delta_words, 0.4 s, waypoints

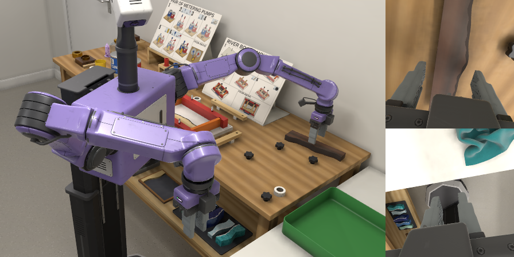R 31 696 726, 0 100 0, -77 0 -64, 26. L 542 902 1482, 0 100 0, -67 0 -74, 70. Base. Camera 958, 2 51 86, 100 -4 0

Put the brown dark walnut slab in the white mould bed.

R left 1 L left 1 down 37 away 1 tipaway 0 B500500500
